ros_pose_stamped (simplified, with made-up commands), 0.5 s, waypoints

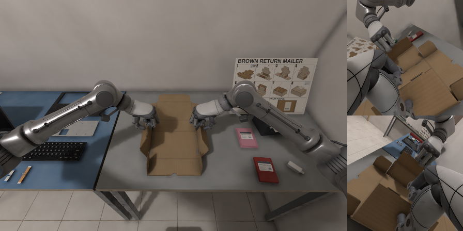R 552 -103 128, 0 17 -99, 1 99 17, 8, tips 15 21 122, 22 45 69, 6 47 80, -11 43 71. L 553 96 128, -1 -18 -98, 0 98 -18, 11, tips 15 -20 122, 22 -45 69, 6 -47 80, -11 -43 71. Base. Head 0 47. Camera 136 0 658, 68 0 -73, 0 -100 0
right_pose: {position: {x: 0.5522, y: -0.1032, z: 0.1276}, orientation: {x: -0.003, y: -0.996, z: -0.085, w: 0.000}}
right_gripper: {position: 0.0083}
right_thumb: {thumb_x: 0.0149, thumb_y: 0.0215, thumb_z: 0.1220}
right_index: {index_x: 0.0220, index_y: 0.0449, index_z: 0.0690}
right_middle: {middle_x: 0.0065, middle_y: 0.0472, middle_z: 0.0802}
right_ring: {ring_x: -0.0107, ring_y: 0.0435, ring_z: 0.0713}
left_pose: {position: {x: 0.5526, y: 0.0957, z: 0.1284}, orientation: {x: -0.002, y: -0.996, z: 0.088, w: 0.002}}
left_gripper: {position: 0.0105}
left_thumb: {thumb_x: 0.0146, thumb_y: -0.0196, thumb_z: 0.1224}
left_index: {index_x: 0.0221, index_y: -0.0454, index_z: 0.0688}
left_middle: {middle_x: 0.0065, middle_y: -0.0471, middle_z: 0.0804}
left_ring: {ring_x: -0.0108, ring_y: -0.0430, ring_z: 0.0714}
base: {forward: 0.0000, left: 0.0000, turn_left: 0.000}
head: {pan: -0.001, tilt: 0.819}

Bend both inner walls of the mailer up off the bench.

right_pose: {position: {x: 0.5512, y: -0.1853, z: 0.1141}, orientation: {x: -0.003, y: -0.996, z: -0.086, w: -0.002}}
right_gripper: {position: 0.0074}
right_thumb: {thumb_x: 0.0150, thumb_y: 0.0233, thumb_z: 0.1222}
right_index: {index_x: 0.0220, index_y: 0.0449, index_z: 0.0689}
right_middle: {middle_x: 0.0065, middle_y: 0.0468, middle_z: 0.0799}
right_ring: {ring_x: -0.0107, ring_y: 0.0436, ring_z: 0.0713}
left_pose: {position: {x: 0.5530, y: 0.1778, z: 0.1150}, orientation: {x: -0.002, y: -0.996, z: 0.088, w: 0.001}}
left_gripper: {position: 0.0094}
left_thumb: {thumb_x: 0.0145, thumb_y: -0.0203, thumb_z: 0.1226}
left_index: {index_x: 0.0221, index_y: -0.0452, index_z: 0.0687}
left_middle: {middle_x: 0.0068, middle_y: -0.0466, middle_z: 0.0810}
left_ring: {ring_x: -0.0109, ring_y: -0.0430, ring_z: 0.0713}
